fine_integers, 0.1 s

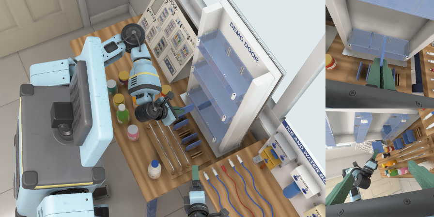R 474 -191 422, 19 87 -46, 6 -48 -88, 110. L 500 148 277, 73 22 -65, 29 -96 0, 3. Base. Camera 253 -499 1712, 11 42 -90, 98 -18 4
47406,-19126,42207,-20558,547,-2363,11000,49967,14787,27677,-27147,-3943,-12572,301,0,0,0

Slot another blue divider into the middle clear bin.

47411,-19122,42253,-20561,546,-2373,11000,50163,15687,33076,-27134,-3965,-12590,1,-7,14,1
